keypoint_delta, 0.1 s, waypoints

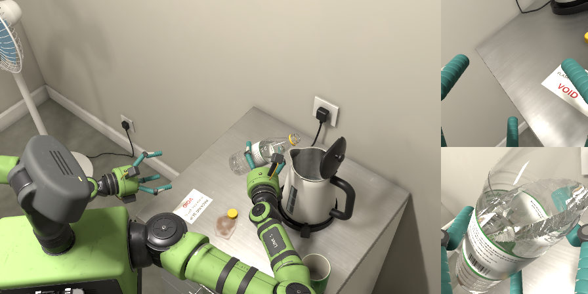R 61 1132 931, 0 14 99, 99 -17 2, 87. L -219 1227 952, 89 21 41, 42 0 -91, 102. Camera 1340, -3 76 65, 100 4 0

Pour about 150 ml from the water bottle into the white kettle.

R504488499506486501489507500 L499500500500500499501499500
